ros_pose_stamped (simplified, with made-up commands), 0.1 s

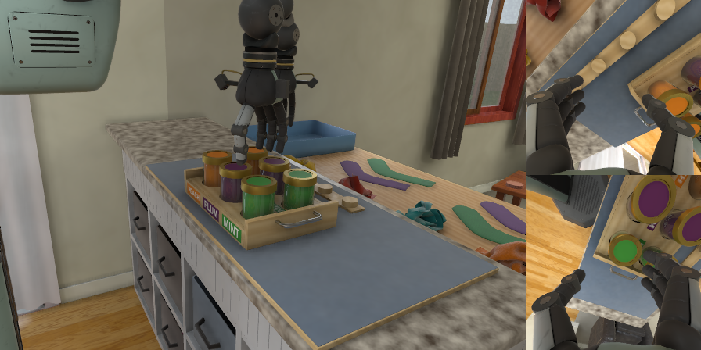R 368 -130 194, 0 0 -100, 89 46 0, 86, tips 0 -52 144, 23 51 147, 0 51 147, -23 51 146. L 620 149 164, 0 -1 -100, -72 -70 1, 86, tips 0 53 145, 23 -51 146, 0 -51 147, -23 -51 146. Camera -21 -736 399, 52 78 -34, 84 -54 4
right_pose: {position: {x: 0.3681, y: -0.1299, z: 0.1939}, orientation: {x: 0.518, y: 0.855, z: 0.001, w: 0.001}}
right_gripper: {position: 0.0857}
right_thumb: {thumb_x: 0.0000, thumb_y: -0.0520, thumb_z: 0.1445}
right_index: {index_x: 0.0230, index_y: 0.0511, index_z: 0.1469}
right_middle: {middle_x: 0.0000, middle_y: 0.0514, middle_z: 0.1466}
right_ring: {ring_x: -0.0230, ring_y: 0.0508, ring_z: 0.1461}
left_pose: {position: {x: 0.6197, y: 0.1486, z: 0.1642}, orientation: {x: 0.921, y: -0.389, z: 0.000, w: 0.003}}
left_gripper: {position: 0.0863}
left_thumb: {thumb_x: 0.0000, thumb_y: 0.0527, thumb_z: 0.1446}
left_index: {index_x: 0.0230, index_y: -0.0511, index_z: 0.1464}
left_middle: {middle_x: 0.0000, middle_y: -0.0514, middle_z: 0.1467}
left_ring: {ring_x: -0.0230, ring_y: -0.0511, ring_z: 0.1462}

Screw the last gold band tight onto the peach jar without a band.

right_pose: {position: {x: 0.3615, y: -0.1852, z: 0.1932}, orientation: {x: 0.518, y: 0.855, z: -0.003, w: 0.002}}
right_gripper: {position: 0.0863}
right_thumb: {thumb_x: 0.0000, thumb_y: -0.0524, thumb_z: 0.1444}
right_index: {index_x: 0.0230, index_y: 0.0510, index_z: 0.1470}
right_middle: {middle_x: 0.0000, middle_y: 0.0510, middle_z: 0.1466}
right_ring: {ring_x: -0.0230, ring_y: 0.0512, ring_z: 0.1461}
left_pose: {position: {x: 0.6198, y: 0.1480, z: 0.1641}, orientation: {x: 0.921, y: -0.389, z: 0.000, w: 0.003}}
left_gripper: {position: 0.0869}
left_thumb: {thumb_x: 0.0000, thumb_y: 0.0535, thumb_z: 0.1445}
left_index: {index_x: 0.0230, index_y: -0.0507, index_z: 0.1464}
left_middle: {middle_x: 0.0000, middle_y: -0.0510, middle_z: 0.1467}
left_ring: {ring_x: -0.0230, ring_y: -0.0514, ring_z: 0.1464}
